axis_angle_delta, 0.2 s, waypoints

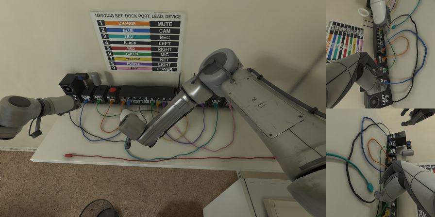R 601 139 44, 54 -36 -77, 55 83 0, 13, tips 15 30 134, 16 71 135, 7 47 80, -11 43 71. L 593 428 135, 54 35 -77, -53 85 1, 13, tips 15 -30 134, 16 -72 135, 7 -47 80, -11 -43 72. Base. Head 0 47. Camera 136 4 635, 68 0 -73, 0 -100 0

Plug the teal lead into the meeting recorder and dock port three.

right position: -0.1 -0.1 0.0; thumb: 0.0 0.0 0.0; index: 0.0 0.0 0.0; middle: 0.0 0.0 0.0; ring: 0.0 0.0 0.0
left position: -0.2 -0.1 0.1; gripper: 1.3; thumb: 0.0 0.0 0.0; index: 0.0 0.0 0.0; middle: 0.0 0.0 0.0; ring: 0.0 0.0 0.0
base: 0.0 0.0 0.0
head: -0.1 0.0
